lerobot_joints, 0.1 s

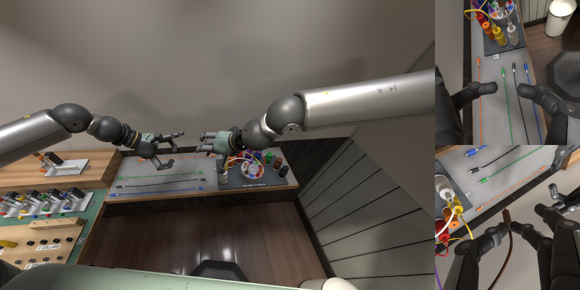R joints 115 29 -111 127 -40 -17 100, 498 59 1103, 42 53 -74, -5 82 57, 0, tips 0 -7 143, 23 48 152, 0 10 147, -23 46 149. L joints 77 76 -77 120 -53 18 132, 488 206 1059, 20 -66 -73, -96 2 -28, 25, tips 0 22 129, 23 -98 133, 0 -21 131, -23 -102 129. Torso joints 785. Base. Camera 134 10 1513, 69 6 -72, 8 -100 0
{"right_j1.pos": 115.4, "right_j2.pos": 28.6, "right_j3.pos": -110.9, "right_j4.pos": 126.5, "right_j5.pos": -39.8, "right_j6.pos": -17.2, "right_j7.pos": 100.0, "right_grip.pos": 0, "right_thumb_x.pos": 0.0, "right_thumb_y.pos": -7.1, "right_thumb_z.pos": 142.9, "right_index_x.pos": 23.0, "right_index_y.pos": 47.8, "right_index_z.pos": 152.0, "right_middle_x.pos": 0.0, "right_middle_y.pos": 10.4, "right_middle_z.pos": 147.0, "right_ring_x.pos": -23.0, "right_ring_y.pos": 46.2, "right_ring_z.pos": 149.3, "left_j1.pos": 77.2, "left_j2.pos": 76.1, "left_j3.pos": -77.0, "left_j4.pos": 120.5, "left_j5.pos": -52.9, "left_j6.pos": 17.6, "left_j7.pos": 131.8, "left_grip.pos": 20, "left_thumb_x.pos": 0.0, "left_thumb_y.pos": 22.5, "left_thumb_z.pos": 128.8, "left_index_x.pos": 23.0, "left_index_y.pos": -98.4, "left_index_z.pos": 132.8, "left_middle_x.pos": 0.0, "left_middle_y.pos": -20.5, "left_middle_z.pos": 130.6, "left_ring_x.pos": -23.0, "left_ring_y.pos": -102.2, "left_ring_z.pos": 129.2, "t1.pos": 785.3, "forward.pos": 0.0, "left.pos": 0.0, "turn_left.pos": 0.0}

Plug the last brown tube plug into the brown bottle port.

{"right_j1.pos": 118.1, "right_j2.pos": 39.3, "right_j3.pos": -113.8, "right_j4.pos": 132.1, "right_j5.pos": -37.4, "right_j6.pos": -13.4, "right_j7.pos": 87.8, "right_grip.pos": 0, "right_thumb_x.pos": 0.0, "right_thumb_y.pos": 10.3, "right_thumb_z.pos": 133.2, "right_index_x.pos": 23.0, "right_index_y.pos": 48.0, "right_index_z.pos": 152.1, "right_middle_x.pos": 0.0, "right_middle_y.pos": -22.2, "right_middle_z.pos": 127.2, "right_ring_x.pos": -23.0, "right_ring_y.pos": 46.3, "right_ring_z.pos": 149.2, "left_j1.pos": 81.6, "left_j2.pos": 73.1, "left_j3.pos": -77.8, "left_j4.pos": 120.2, "left_j5.pos": -62.1, "left_j6.pos": 14.2, "left_j7.pos": 115.5, "left_grip.pos": 20, "left_thumb_x.pos": 0.0, "left_thumb_y.pos": 22.8, "left_thumb_z.pos": 128.7, "left_index_x.pos": 23.0, "left_index_y.pos": -102.0, "left_index_z.pos": 129.5, "left_middle_x.pos": 0.0, "left_middle_y.pos": -20.4, "left_middle_z.pos": 130.7, "left_ring_x.pos": -23.0, "left_ring_y.pos": -102.8, "left_ring_z.pos": 129.0, "t1.pos": 785.3, "forward.pos": 0.0, "left.pos": 0.0, "turn_left.pos": 0.0}
